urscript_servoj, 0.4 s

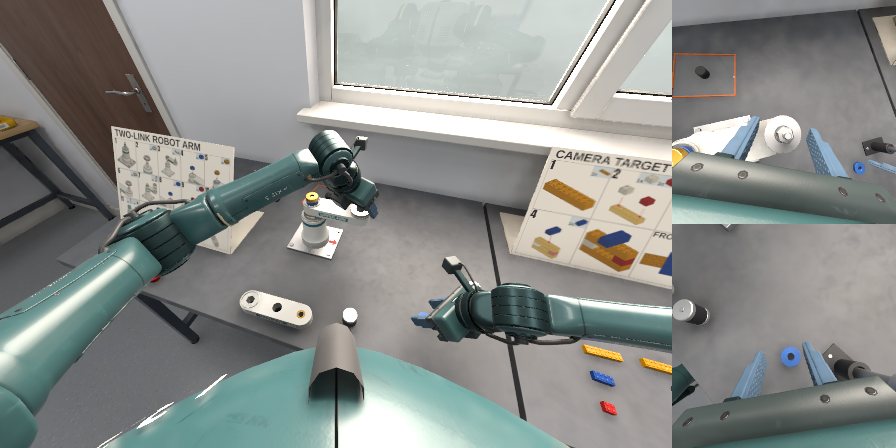R joints 61 71 -100 135 -146 49 44, 340 -199 47, 39 28 -88, 61 -79 2, 51. L joints 67 11 -67 84 -126 77 22, 551 -61 173, 37 -34 -87, -68 -73 0, 66. Torso joints 402. Base. Head 0 45. Camera 111 0 552, 71 0 -71, 0 -100 0
servoj([1.0623, 1.2455, -1.7507, 2.3588, -2.5481, 0.8593, 0.7619]) # right
rq_move(138) # right
servoj([1.1739, 0.1850, -1.1698, 1.4628, -2.2044, 1.3389, 0.3884]) # left
rq_move(102) # left
set_torso([0.402])
set_base([0.000, 0.000, 0.0000])
set_head([0.0011, 0.7867])

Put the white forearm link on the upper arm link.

servoj([1.1955, 0.1792, -1.1622, 1.4703, -2.1943, 1.3776, 0.4136]) # left
rq_move(95) # left
